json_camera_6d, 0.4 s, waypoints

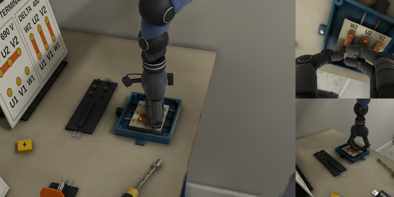R 22 60 1386, 3 79 61, -5 -60 80, 2, tips 0 -13 160, 15 12 161, -15 10 160. Base. Camera 1718, 2 -80 -60
{"arm": {"position": [0.022, 0.060, 1.386], "rotation": [-0.998, 0.056, -0.022, -0.052, -0.604, 0.795], "gripper": 0.002, "thumb": [0.000, -0.013, 0.160], "index": [0.015, 0.012, 0.161], "middle": [-0.015, 0.010, 0.160]}, "base": [0.000, 0.000, 0.000]}

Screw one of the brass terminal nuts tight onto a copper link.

{"arm": {"position": [0.021, 0.063, 1.383], "rotation": [-0.886, -0.253, 0.388, 0.462, -0.532, 0.709], "gripper": 0.000, "thumb": [0.000, -0.008, 0.156], "index": [0.015, 0.006, 0.157], "middle": [-0.015, 0.006, 0.158]}, "base": [0.000, 0.000, 0.000]}
